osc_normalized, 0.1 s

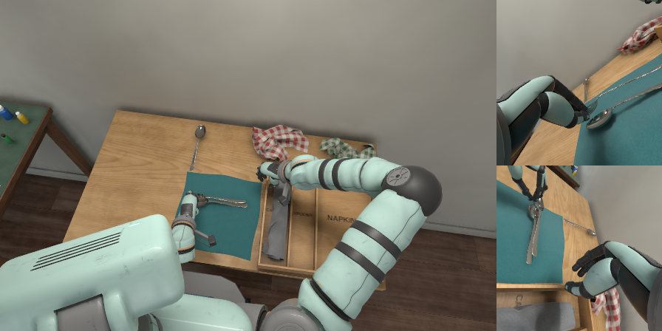R 471 -169 107, 0 0 -100, 57 82 0, 20, tips 13 23 104, 17 56 106, 3 55 105. L 394 38 56, 46 -1 -89, -87 -20 -45, 0, tips 10 -33 104, 14 -42 104, 3 -44 105. Base. Camera 52 -138 985, 47 3 -88, 14 -99 3

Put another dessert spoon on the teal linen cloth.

[0.000, 0.000, 0.000, 0.000, 0.000, 0.000, 0.51, 0.000, 0.000, 0.000, 0.000, 0.000, 0.000, 0.000, 0.000, 0.000, -0.005, -0.007, -0.023, 0.000, 0.000, 0.000, 1.00, 0.000, 0.000, 0.000, 0.000, 0.000, 0.000, 0.000, 0.000, 0.000, 0.000, 0.000, 0.000]
